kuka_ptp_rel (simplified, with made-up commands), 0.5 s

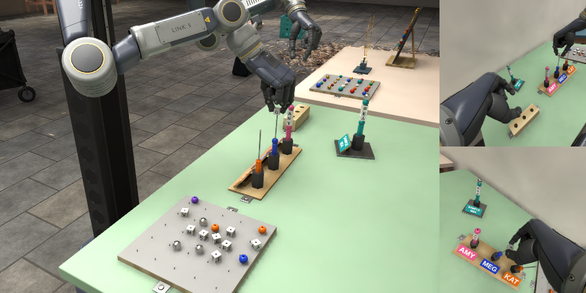R joints 26 42 -75 93 17 -72 53, 520 -18 159, -1 14 -99, 100 9 0, 3, tips 15 33 125, 16 59 126, 6 44 71, -10 40 64, -21 39 58. L joints 68 24 -35 95 62 -92 -30, 451 302 205, 1 -41 -91, -93 33 -15, 18, tips 15 -23 124, 15 -71 126, 6 -43 74, -10 -40 66, -21 -39 59. Torso joints 704. Base. Camera 824 -792 487, -45 76 -47, 86 51 0

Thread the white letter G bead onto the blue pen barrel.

R: PTP_REL {A1 0.34, A2 -2.25, A3 -1.08, A4 -2.40, A5 -2.08, A6 3.27, A7 -0.16}
R: GRIP(0.0)
L: GRIP(18.1)
